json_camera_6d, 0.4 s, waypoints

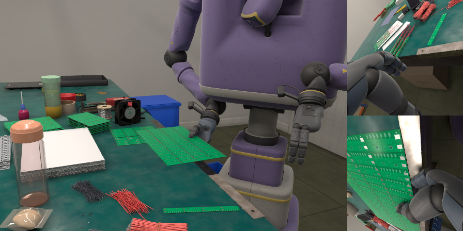R 55 71 933, -41 7 -91, -11 99 12, 0, tips 17 34 105, 26 45 106, 7 45 106. L 307 86 744, -3 96 28, 39 -25 89, 83, tips 17 11 104, 26 -92 107, 7 -92 107. Camera 1135, 3 -96 -28
{"right": {"position": [0.055, 0.071, 0.933], "rotation": [-0.907, -0.150, 0.394, -0.111, 0.986, 0.121], "gripper": 0.000, "thumb": [0.017, 0.034, 0.105], "index": [0.026, 0.045, 0.106], "middle": [0.007, 0.045, 0.106]}, "left": {"position": [0.307, 0.086, 0.744], "rotation": [-0.919, -0.138, 0.370, 0.394, -0.248, 0.885], "gripper": 0.083, "thumb": [0.017, 0.011, 0.104], "index": [0.026, -0.092, 0.107], "middle": [0.007, -0.092, 0.107]}}

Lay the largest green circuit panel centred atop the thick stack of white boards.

{"right": {"position": [-0.083, 0.041, 0.948], "rotation": [-0.909, -0.148, 0.390, -0.110, 0.987, 0.120], "gripper": 0.000, "thumb": [0.020, 0.058, 0.092], "index": [0.026, 0.028, 0.095], "middle": [0.007, 0.035, 0.101]}, "left": {"position": [0.307, 0.086, 0.744], "rotation": [-0.919, -0.138, 0.370, 0.394, -0.247, 0.885], "gripper": 0.083, "thumb": [0.017, 0.011, 0.104], "index": [0.026, -0.092, 0.107], "middle": [0.007, -0.092, 0.107]}}
